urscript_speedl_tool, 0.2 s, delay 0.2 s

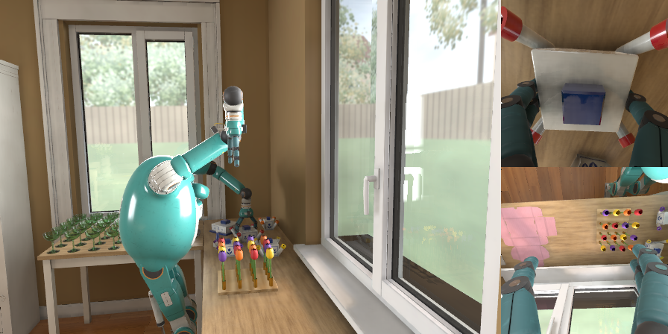R -60 99 1196, 0 100 0, -14 0 99, 126, tips 0 -75 146, 12 74 147, -12 74 147. L -36 600 1978, -1 100 1, 93 0 36, 105, tips 0 59 147, 12 -62 148, -12 -62 148. Base. Camera 656, 0 10 99, 100 2 0

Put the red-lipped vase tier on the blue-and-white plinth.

speedl(in_tool([0.000, 0.000, 0.000, 0.00, 0.00, 0.00]), a=5) # right
rq_move(0) # right
set_thumb([0.000, 0.000, 0.000]) # right
set_index([0.000, 0.000, 0.000]) # right
set_middle([0.000, 0.000, 0.000]) # right
speedl(in_tool([0.062, -0.018, -0.131, -0.03, -0.01, -0.13]), a=5) # left
rq_move(74) # left
set_thumb([0.000, 0.000, 0.000]) # left
set_index([0.000, 0.000, 0.000]) # left
set_middle([0.000, 0.000, 0.000]) # left
set_base([0.000, 0.000, 0.00])
